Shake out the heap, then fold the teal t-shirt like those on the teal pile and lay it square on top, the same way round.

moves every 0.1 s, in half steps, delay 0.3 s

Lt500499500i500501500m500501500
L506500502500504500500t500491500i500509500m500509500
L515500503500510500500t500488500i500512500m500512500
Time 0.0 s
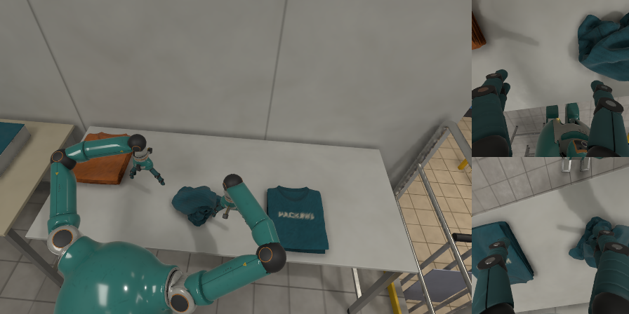C548 R503780418500600501404500529126t500425646i512574647m488574647e532723348 L406781467500600500596500471126t500575645i512426647m488426647e335735453

L525502506500518500500t500489500i500511500m500511500
L533502512500524500500t500492500i500511500m500511500
L539504514500528500500t500493500i500511500m500511500
L541504512500528500500t500494500i500511500m500511500
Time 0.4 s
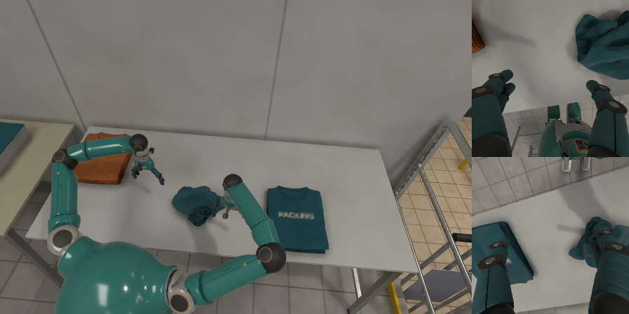C548 R503780418500600501404500529126t500425646i512574647m488574647e532723348 L409781468500600500593500464109t500564646i512438647m488438647e338736453

L539506511500528500500t500494500i500511500m500511500
L538508513501528498500t500494500i500510500m500510500
L539508514501526498500t500493500i500504500m500504500
L542508513500528500500t500492500i500504500m500504500
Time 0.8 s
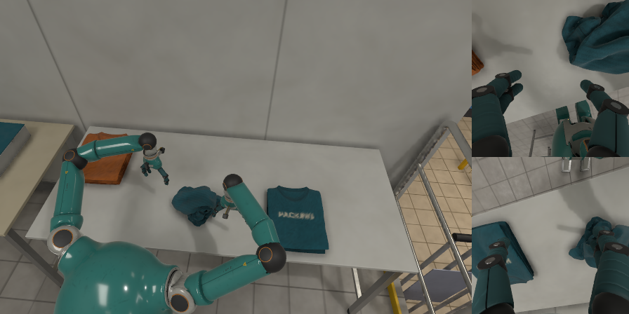C548 R503780418500600501404500529126t500425646i512574647m488574647e532723349 L418782471499600500583500444089t500556646i512450647m488450647e347737455

L541510512500528500500t500497500i500501500m500501500
L539512514501528498500t500495500i500508499m500508499
L539514514501528498500t500499500i500501500m500501500
L541514512500526500500t500496500
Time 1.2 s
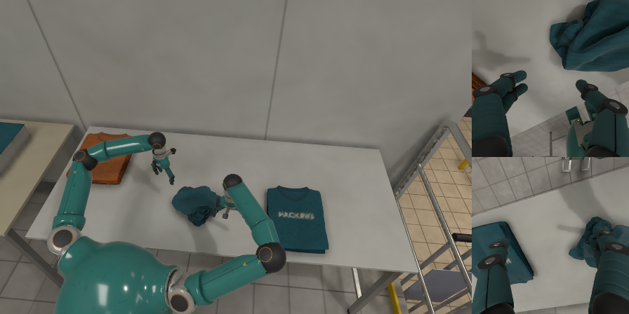C548 R503780418500600501404500529126t500425646i512574647m488574647e532723349 L427784474499600499570500428075t500548646i512456647m488456647e356739456

L542516513500526500500t500493499i500504500m500504500
L542518513501528498500t500497500i500499500m500499500
L541532515501528498500
L541550515503526500500t500502500
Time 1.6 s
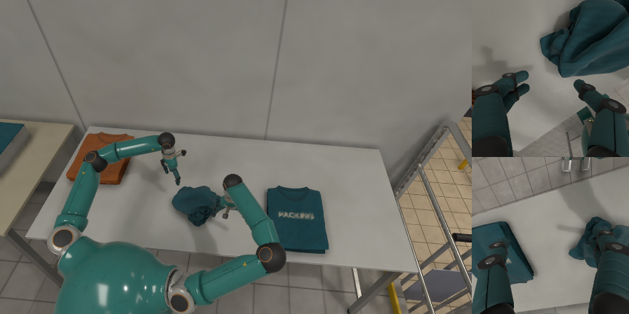C548 R503780418500600501404500529126t500425646i512574647m488574647e532723349 L436787477500600499553500415069t500544646i512458647m488458647e366742456

L538558513500524500500
L530550510500518500500
L518534506501512498500
L506514502
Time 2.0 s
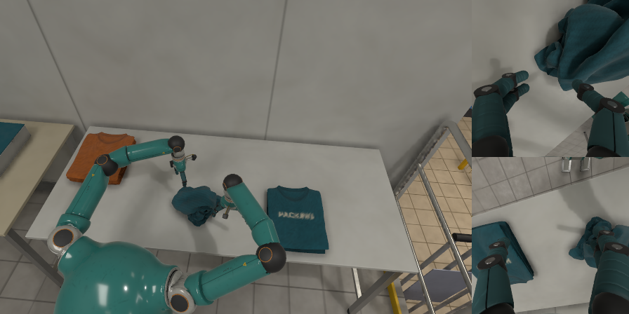C548 R503780418500600501404500529126t500425646i512574647m488574647e532723349 L444795480500600500537500407069t500544646i512458647m488458647e373746456

hold
hold
hold
hold
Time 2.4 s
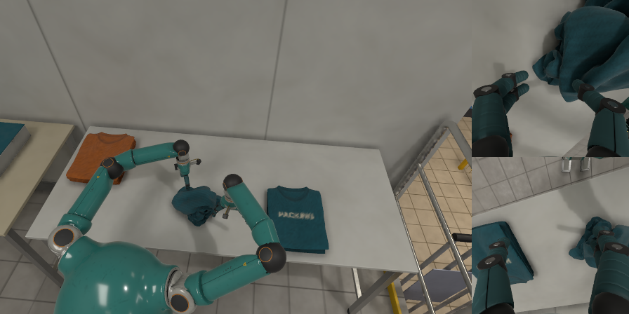C548 R503780418500600501404500529126t500425646i512574647m488574647e532723349 L447801481500600500530500405069t500544646i512458647m488458647e378750455

R503500500
R508498499
R513496499503502500500
R516494499e502500487
R521494498503502500500e502498484
R527492497504502501500e506504482
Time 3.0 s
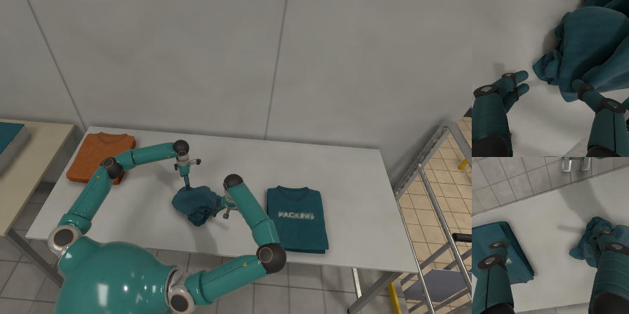C548 R504780418500600501404500530126t500425646i512574647m488574647e533724348 L447801481500600500530500405069t500544646i512458647m488458647e377750455

R531494495504502501500e508508479
R534494495504502501500e509510477
R535494496506502502500e509512477
R536494494505502504500e510514475
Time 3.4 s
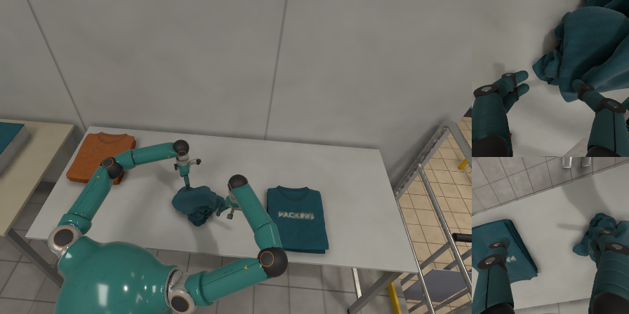C548 R509779417500600504405499531126t500425646i512574647m488574647e534724344 L447801481500600500530500405069t500544646i512458647m488458647e377750455

R537496493505502504500e512518477
R539500494506502505500e513522475
R538504495506500505500e514524478
R537506497506498505500e514528481
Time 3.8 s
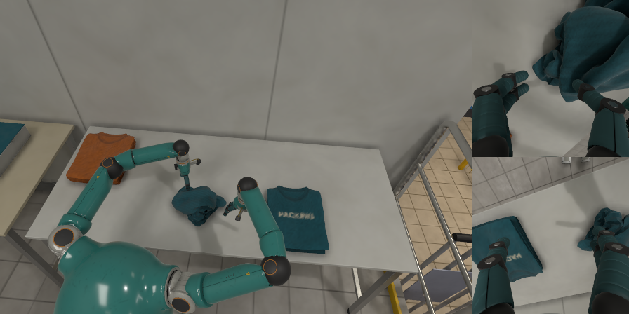C548 R517777416498600508406495533126t500425646i512574647m488574647e537728338 L447801481500600500530500405069t500544646i512458647m488458647e377750455

R534510497507496507500e515530483
R530514500506496509500e515534486
R526516502506494509500e512536494
R521522505504492508500e516538499
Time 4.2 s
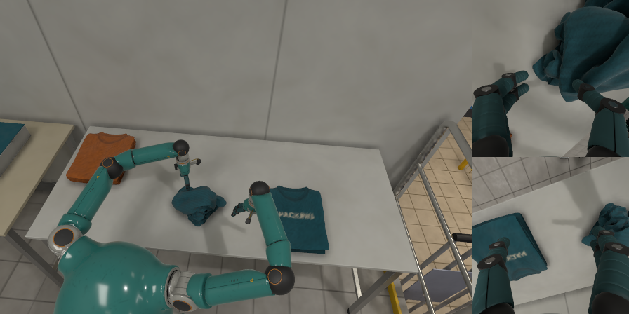C548 R525778415493599513406489532126t500425646i512574647m488574647e540734334 L447801481500600500530500405069t500544646i512458647m488458647e377750455

R515524511504488508500e515540506
R508528516504486508500e513538512
R502528521504486508500e513540519
R494528525504482508500e512542524
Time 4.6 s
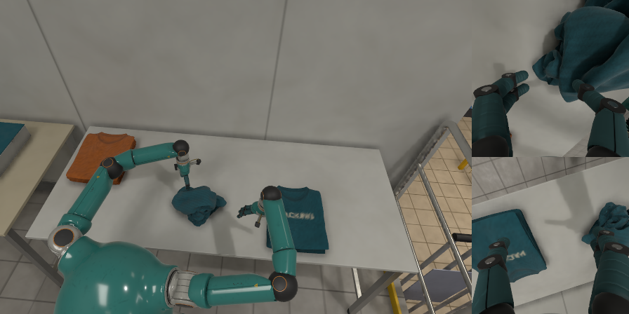C548 R531782416486598517405482526126t500425646i512574647m488574647e543743334 L447801481500600500530500405069t500544646i512458647m488458647e377750455

R489528529504480508500e509534531
R483528534503478507500e506528539
R476524537502476504500e504526545
R470522538502474501500e502524548
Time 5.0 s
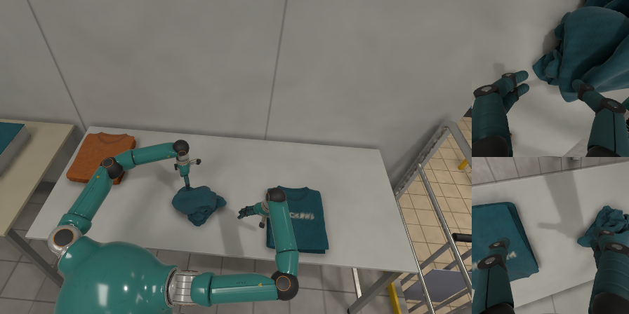C548 R531787420478596518404476515126t500425646i512574647m488574647e545749337 L447801481500600500530500405069t500544646i512458647m488458647e377750455

R466518540503474500500e498514550 Le500500500
R463516540503472500500e496506554 Le500500500
R463510540501472498500e494502555
R462508539501472496500e492494556
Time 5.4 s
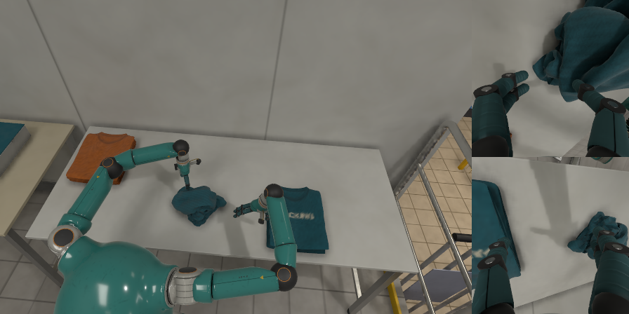C548 R526793428472595514404472497126t500425646i512574647m488574647e547755347 L447801481500600500530500405069t500544646i512458647m488458647e377749455

R460506538500472493500e489490556
R463498535501474491500e487484552
R465496531501474488500e485482548
R469494529501474488500e483480547 L500500500
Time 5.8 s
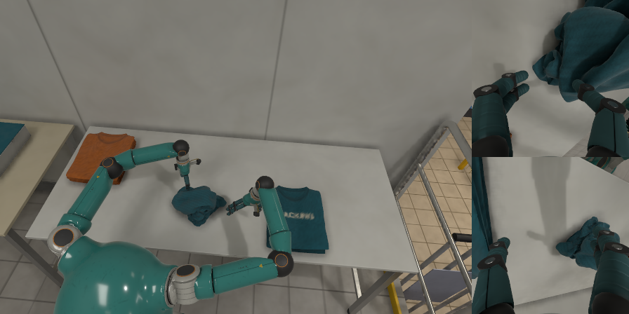C548 R517796437471595508407474474126t500425646i512574647m488574647e544755362 L447801481500600500530500405069t500544646i512458647m488458647e377750455

R470494528501476488500e481474543 Le500498500
R474492526499478487500e479472539 Le500496500
R478488521499480487500e479472536
R481486519501482486500e479472532
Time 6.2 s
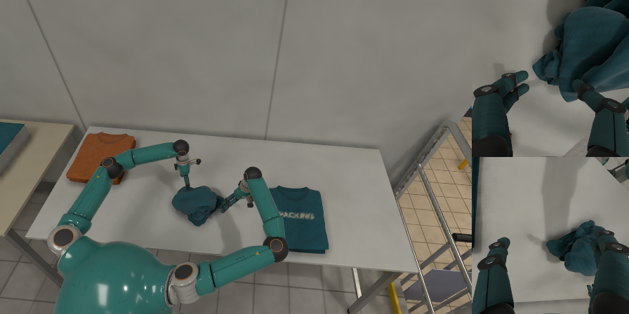C548 R509795444478598503412482456126t500425646i512574647m488574647e540751373 L447801481500600500530500405069t500544646i512458647m488458647e377749455

R484486518502482487500e480472528
R485488517501484488500e481472523
R489488512500488490500e481472519
R492486511500490490500e484476515
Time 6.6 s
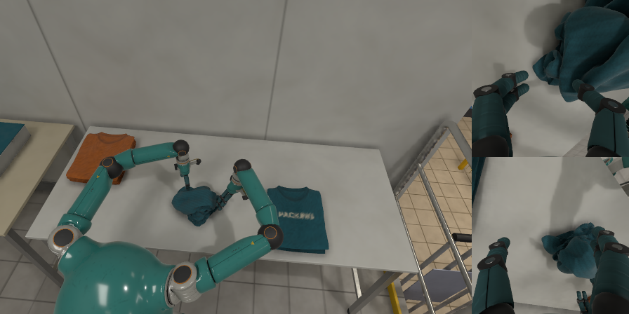C548 R505793449488599501419491443126t500425646i512574647m488574647e536745380 L447801481500600500530500405069t500544646i512458647m488458647e377748455

R494488508500492490500e487486515
R495488506500492493500e489482509
R496494505501494496500
R499494504501498496500
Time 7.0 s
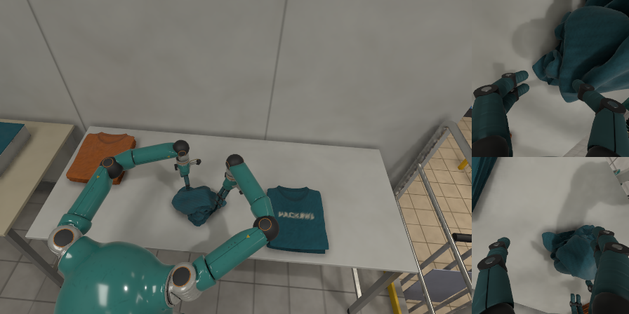C548 R502790452496600500424497435126t500425646i512574647m488574647e532740384 L447801481500600500530500405069t500544646i512458647m488458647e377749455

R499500502500498497500
hold
R500500500
hold
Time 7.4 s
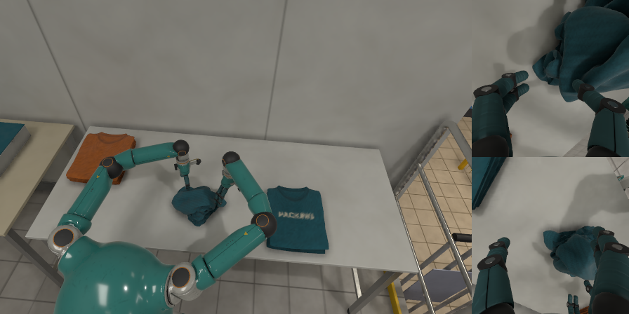C548 R502789453500600500426500433126t500425646i512574647m488574647e531738385 L447801481500600500530500405069t500544646i512458647m488458647e377749455

hold
R495506506500498500500t500506500i500494500m500494500 L499500504500502500500t500495500i500505500m500505500
R489512515500494500500t500512500i500488500m500488500 L497502510500506500500
R485520521500490500500t500511500i500489500m500489500 L494504515500512500500t500495500i500505500m500505500
R482524524500488500500t500509499i500490499m500490499 L493506517500514500500t500499500i500501500m500501500
R481526523500488500500t500507500i500489500m500489500 L494508515500514500500t500492499i500506499m500506499
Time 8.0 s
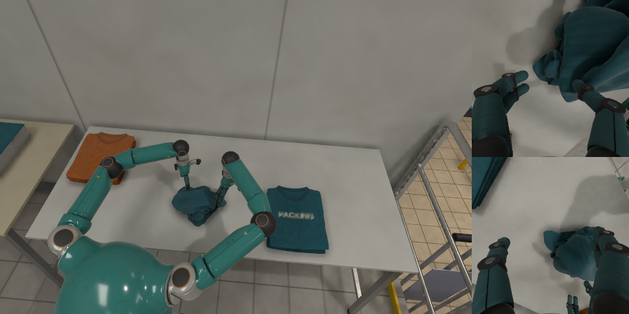C548 R501789454500600500427500431124t500428646i512570647m488570647e530739387 L447801481500600500529500404065t500542646i512459647m488459647e377749455

R482528521500488500500t500506500i500489500m500489500 L497512515500516500500t500497500i500502500m500502500
R485532521502486501500t500506500i500488500m500488500 L496514512502516501500t500492499i500507499m500507499
R486532519502486501500t500507500i500496500m500496500e489510519 L496516512502514501500t500501500i500499500m500499500
R488532516501488498500t500507500i500496500m500496500e489506515 L497518508500514500500i500499500m500499500
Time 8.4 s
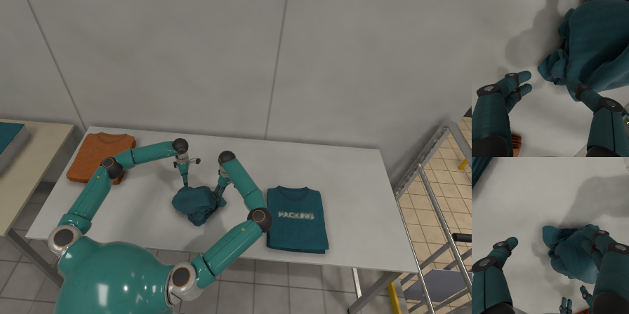C548 R497795459500600499434499425098t500441646i512556647m488556647e527741392 L445803485500600500519500402055t500536645i512464646m488464646e378750455

R489534515501488498500t500508500i500497500m500497500 L498520506500514500500
R490536510500488500500t500503501i500493500m500493500 L498520503500514500500
R492536511502492501500t500499500i500498500m500498500 L502518501500510500500
R493536510500496500500t500502500 L500524500500504500500
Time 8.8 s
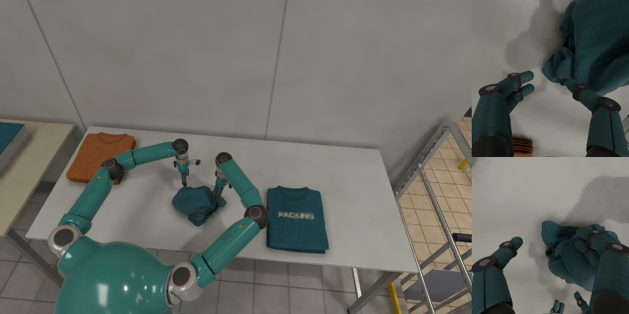C548 R494802463500600500441500419082t500449646i512548647m488548647e525744396 L445807487500600500507500400053t500535645i512465646m488465646e378753456

R494540505500498500500t500511499i500492499m500492499 L501530498
R494542505t500503499i500501500m500501500 L500536497
R496542505 L502536494
R498536503m500506500 L501532496
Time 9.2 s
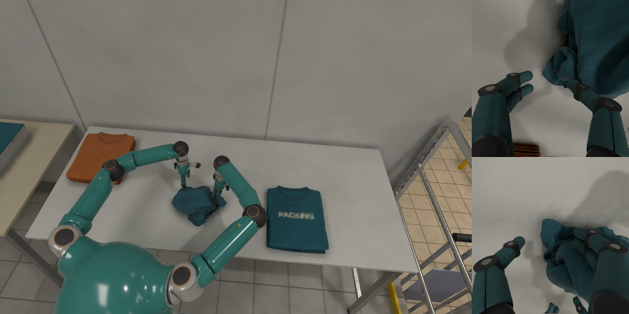C548 R493810465500600500446500416076t500451646i512544647m488545647e524748398 L444811487500600500501500400054t500536645i512465646m488465646e377755456

R499528502 L502524497
R499514502m500503500 L501512498
hold
hold
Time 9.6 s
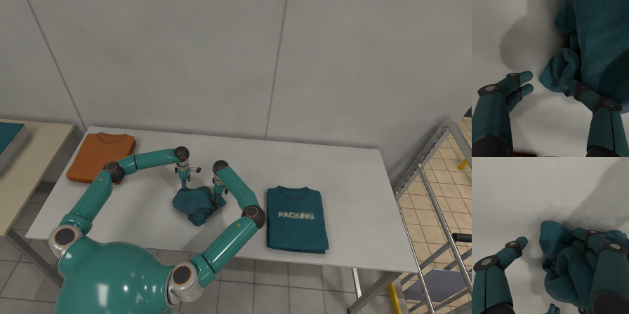C548 R492819466500600500446500416074t500454645i512545647m488545647e524752399 L445819486500600500501500400054t500536645i512465646m488465646e377759456

hold
L500502500
R498504499m500499500 L500504500
R498506499 L500506500
R500510500 L501508498
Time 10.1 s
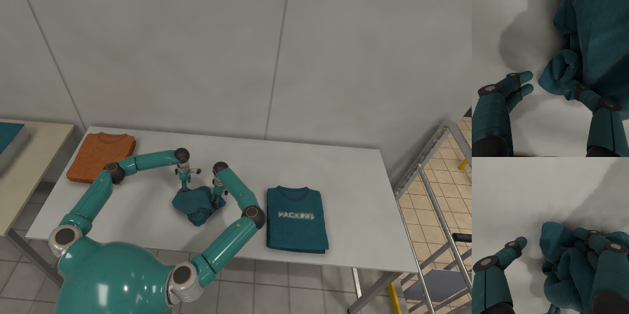C548 R492820466500600500446500416075t500453645i512545647m488547647e524753399 L445820486500600500502500400054t500536645i512465646m488465646e377759456

R500512500 L501510498
R500512500 L500512500
R500510500e499500502 L498512499500502500500
R500512500e498500503 L498512499
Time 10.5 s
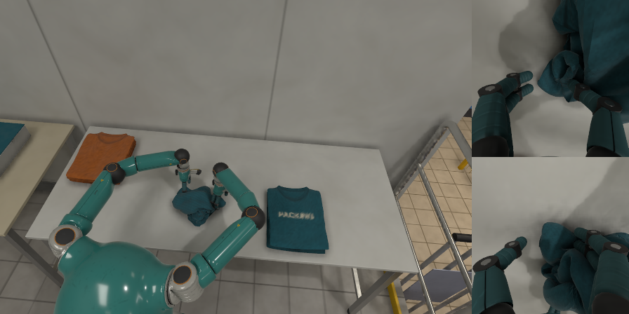C548 R492821466500600500446500416075t500454645i512545647m488546647e524753399 L445821486500600500501500400054t500536645i512465646m488465646e377760456

R500512500e499500502 L500510500
R500512500 L501512498t500501500
R498512499 L501514498
R498514499 L500512500
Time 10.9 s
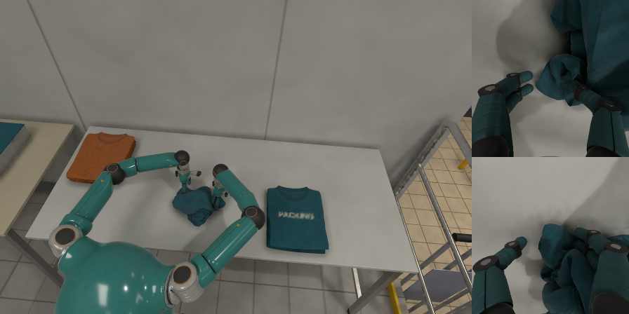C548 R492824466500600500446500416075t500454645i512545647m488546647e523754400 L445824486500600500501500400054t500536645i512465646m488465646e377761456

R500514500 L500512500t500501501
R502500501 L500500500
Rm500500501
hold
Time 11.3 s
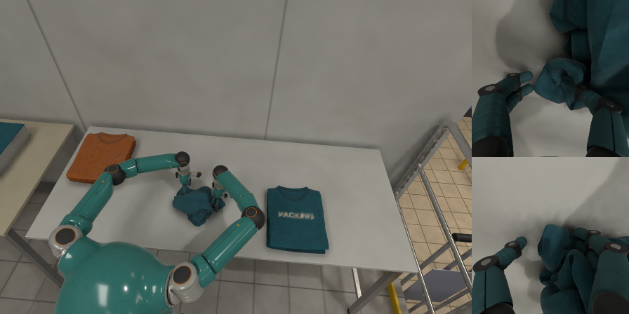C548 R491825466499600500446500416075t500454645i512545647m488546646e523755400 L445826486500600500501500400054t500536645i512465646m488465646e377762456

L500502500
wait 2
Rt500505500i500495500m500495500 Lt500495500i500505500m500505500
hold
Rt500505500m500495500
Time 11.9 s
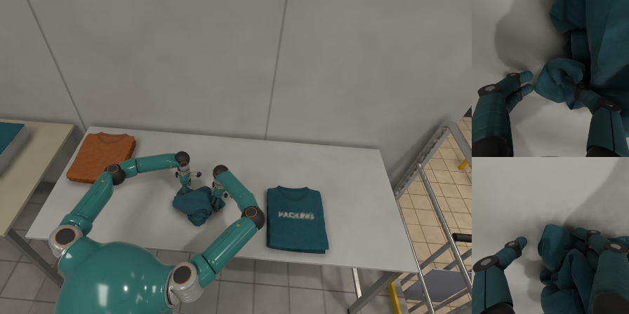C548 R491825466499600500446500416075t500454645i512545647m488546647e523754400 L445825486500600500501500400054t500537646i512465646m488465646e377762456

Rt500505500i500495500m500495500 Lt500494499i500505500m500505500
Rt500505500i500495500m500495500 Li500505500m500505500
Rt500505500i500495500m500495500 Lt500495500
Rt500505500i500495500m500495500 Lt500496500i500505500m500505500
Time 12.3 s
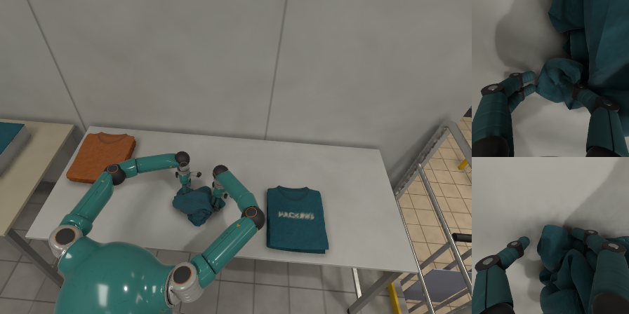C548 R491825466499600500446500416066t500459645i512540647m488543646e523754400 L445825485500600500501500400045t500532646i512470646m488470646e377762456

Rt500505500i500495499m500495500 Lt500496500i500504500m500504500
Rt500505500i500495499m500495500 Lt500495500i500504500m500504500
Rt500505500i500495500m500500501 Lt500495500i500504500m500504500
Rt500505500i500496500 Lt500495500i500504500m500504500
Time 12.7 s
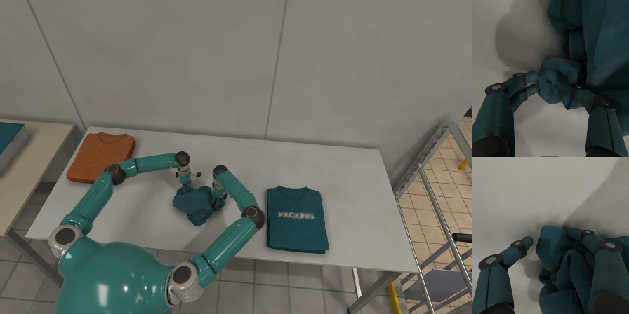C548 R491825466500600500446500416055t500465645i512534647m488541646e523754400 L445825485500600500501500400035t500528645i512475646m488475646e377762456

Rt500504500i500496500 Lt500495500i500504500m500504500
Rt500505500i500495500 Lt500495500i500504500m500504500
Rt500505500 Lt500495500i500504500m500504500
Ri500496500 Lt500495500i500504500m500504500
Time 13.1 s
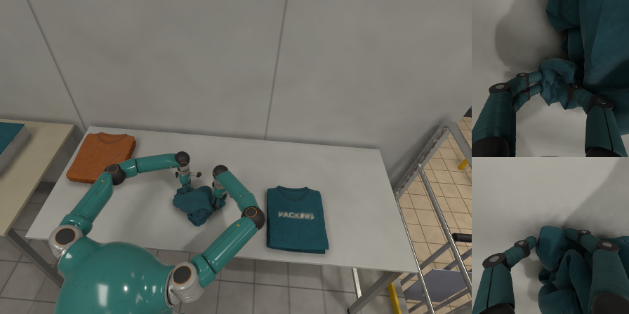C548 R491825466500600500446500416047t500471645i512529646m488541647e523754400 L445825486500600500501500400026t500523645i512480646m488480646e377762456

Rt500504500i500496500 Lt500495500i500504500m500504500
Rt500504500i500496500 Lt500495500i500504500m500505500
Rt500504500i500496500 Lt500495500i500505500m500505500
Rt500504500i500496500 Lt500494500i500505500m500505500
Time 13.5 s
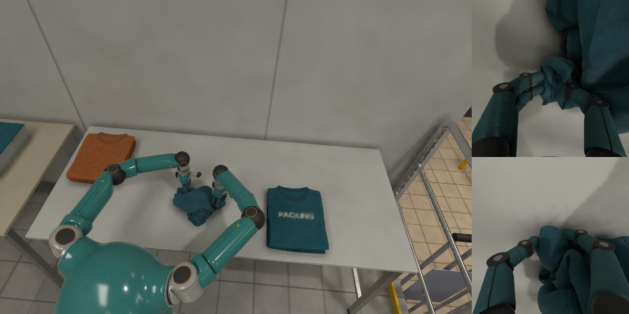C548 R491825466500600500446500416040t500476645i512525646m488541647e523754400 L445825485500600500501500400017t500518646i512484646m488484646e377762456

Rt500504500i500496500 Lt500494500i500505500m500505500
Rt500504500i500496500 Lt500494500i500505500m500505500
Rt500504500i500496500 Lt500494499i500505500m500505500
Rt500504500i500496500 Lt500493499i500506500m500506500
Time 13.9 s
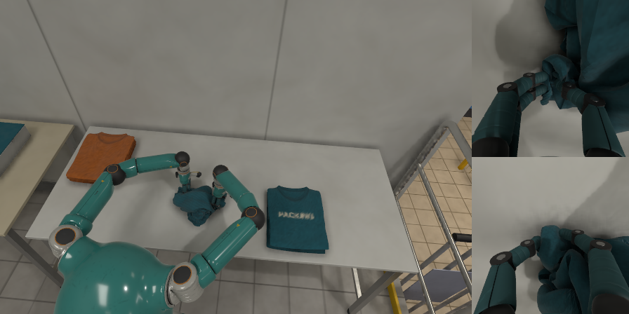C548 R491825466500600500446500416034t500480645i512521646m488541647e523754400 L445825485500600500501500400009t500514646i512488647m488488647e377762456

Rt500504500i500496500 Lt500498499i500506499m500506499
Rt500504500i500496500 Li500507499m500507499
Rt500505500i500495500 Li500508499m500508499
Rt500505500i500495500 Lt500496498i500503498m500503498
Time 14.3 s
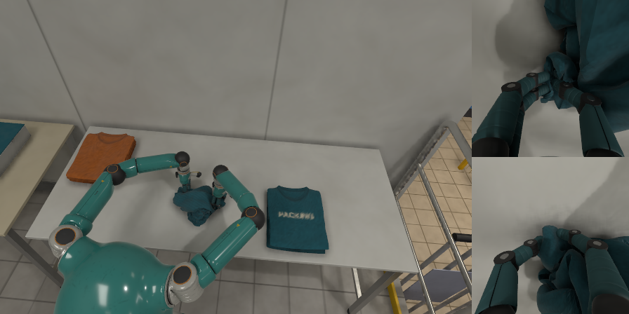C548 R491825466500600500446500416027t500485645i512516646m488541647e523754400 L445825485500600500501500400002t500511647i512492648m488492648e377762456

Rt500505500i500495500 Lt500483493i500512494m500512494
Rt500505500i500495500 Lt500472486i500520489m500520489
Rt500505500i500494500 Lt500468480i500525486m500524486
Rt500505500i500494500
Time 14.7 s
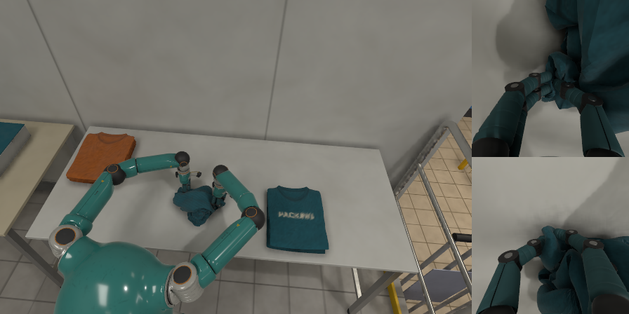C548 R491825466500600500446500416019t500490646i512512647m488541647e523754400 L445825486500600500501500400000t500512646i512494647m488495647e377762456

Rt500506500i500493500 Lt500470481i500524486
Rt500506499i500492499
Rt500504498i500495498m500499500
Rt500516492i500485493m500488499
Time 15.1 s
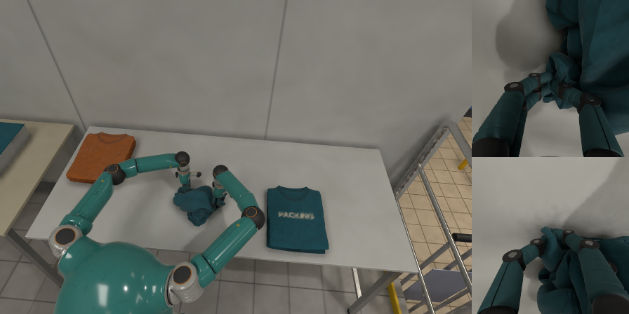C548 R491825466500600500446500416015t500493646i512509648m488541647e523754400 L445825486500600500501500400000t500509645i512495647m488497646e377762456

Rt500527483i500477487m500478496
Rt500532478i500472484m500474494
Rt500531479i500471484m500480495
Ri500469484
Ri500468484
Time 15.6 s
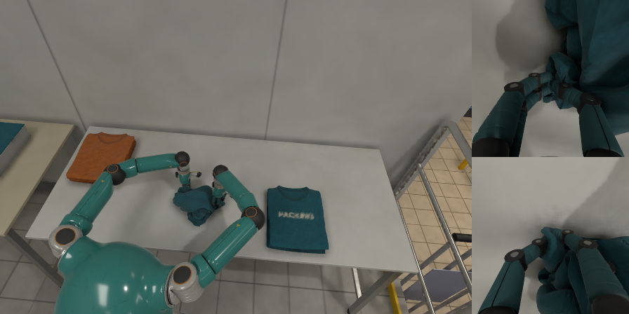C548 R491825466500600500446500416005t500497646i512509648m488529645e523754400 L445825486500600500501500400000t500509645i512495647m488497646e377762456

Rm500493499
hold
Ri500467483
Rm500493498
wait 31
R500486500 L500488500
R503470500 L498470499
R503452500m500493498 L497452498
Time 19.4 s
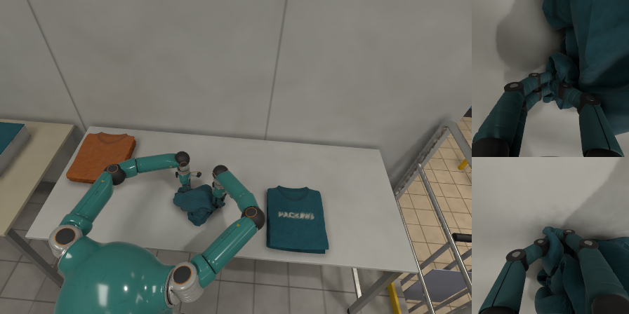C548 R491825466500600500446500416000t500499645i512510649m488520643e524754400 L445825486500600500501500400000t500509645i512495647m488497646e377762456

R502442497t500528481 L496442499
R504436498m500493498 L494438498
R504438498 L494436498498500499500
R501438498e495468496 L492438497e497482500
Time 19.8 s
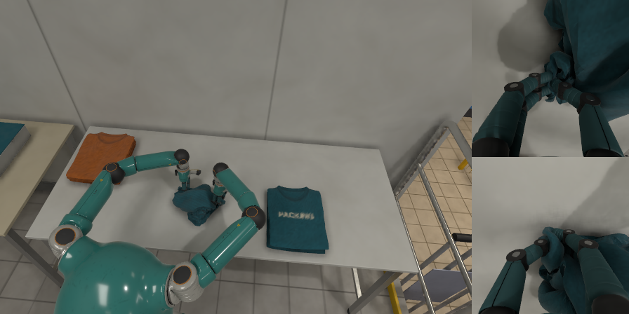C548 R492817466500600500446500416000t500499645i512510649m488519643e524750398 L444817485500600500501500400000t500509645i512495647m488497646e376757457

R501438498i500466483e494466495 L492438497501500498500e490466497
R500438497504500498500 L491440496506500499500
R500440497510500497500 L491438496510500497500
R500438497512500497500m500492497 L490438493512500497500
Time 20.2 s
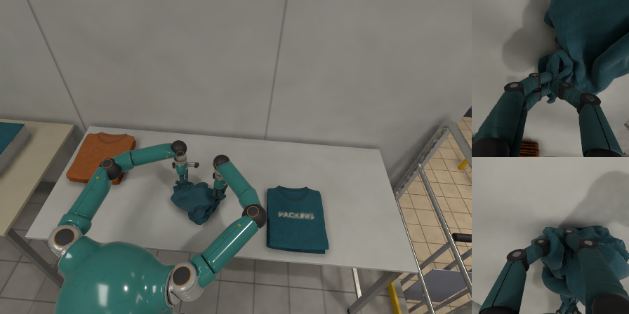C548 R492803465500600501446500416000t500499645i512510649m488519644e523744397 L443804485500600500501500400000t500509645i512495647m488497646e374750456

R498440496512500497500 L487440493512500497500
R498440496511500495500 L487440493512500497500
R498440496511498495500 L486440492512500497500
R498440496512500497500e501470481 L484440491511500495500
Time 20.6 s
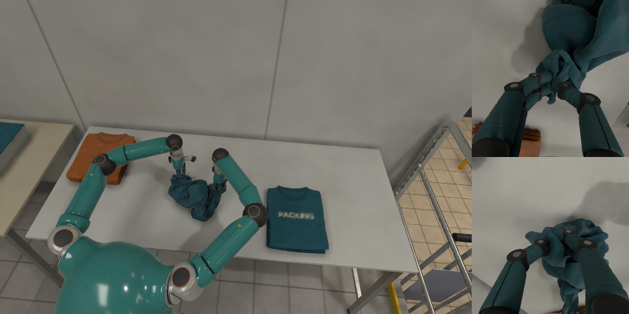C548 R492790465502600508446508416000t500499645i512510649m488519643e525738393 L441790484503600508501508400000t500509645i512495647m488497646e369742456

R499440494512500497500t500528480m500493498e502472480 L485440489511500495500
R497440493512500497500e500472483 L485440489512500497500
R499442494512500497500 L484440491512500497500t500471482
R499442494512500497500 L483440490512500497500
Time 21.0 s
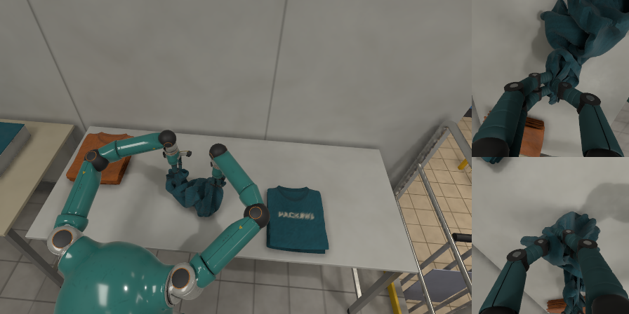C548 R492778464505599516447516417000t500499645i512510649m488519643e525734391 L438778482506599516501516401000t500509645i512495647m488497646e365737455

R496440495512500497500 L481440489512500497500
R496440495512500497500 L482440487512500497500
R497440493511500495500 L479442488511500495500
R499442492511500495500 L478442486510500497500
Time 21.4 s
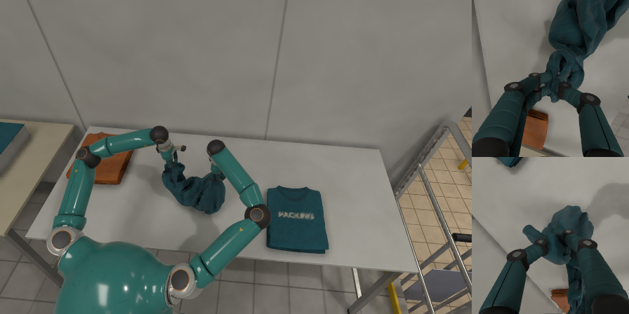C548 R492763463508596526448526419000t500499645i512510649m488518643e525727386 L434763480509596526502526403000t500508645i512495647m488497646e359728452

R497442493512500497500 L478442486511500498500
R497442493514500495500e495474484 L478442486512500497500
R497442493512500497500 L476442485512500497500
R496442492512500497500 L476444485512500497500
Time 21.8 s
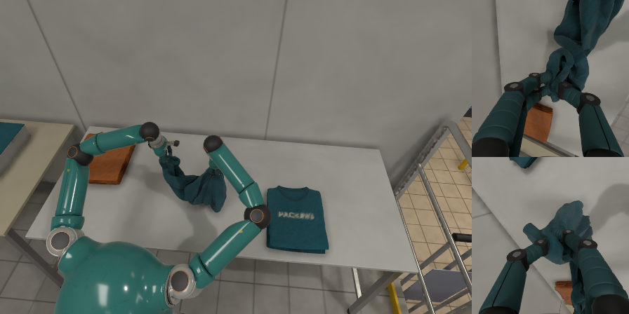C548 R491750461511593535449535422000t500499645i512510649m488518643e524723384 L430750477511593534503534406000t500508645i512495647m488497646e354723450

R497446490512500497500 L476446485512500497500
R497454493510500497500 L481454486510500497500
R498466496507500497500 L485466489507500497500
R498482499504500498500 L492482497
